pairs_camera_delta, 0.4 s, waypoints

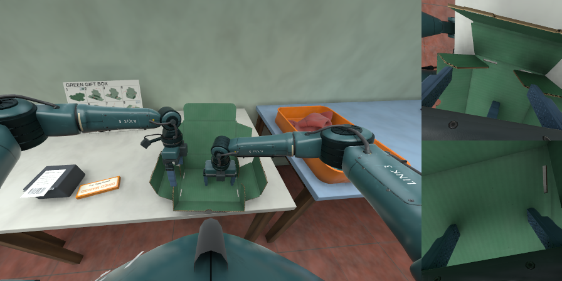R 36 178 599, 0 75 67, 100 0 0, 98. L -126 115 527, 1 88 48, 1 -48 88, 109. Base. Head 0 41. Camera 543, 0 -75 -66

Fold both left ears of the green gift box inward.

R: position x=+1 y=+11 z=+8 rotation rx=-0.4 ry=-0.1 rz=-0.2 grip=+1 | L: position x=-2 y=+24 z=+2 rotation rx=+3.0 ry=-0.2 rz=+0.4 grip=+1 | base forward=+0 left=+0 turn_left=+0.0
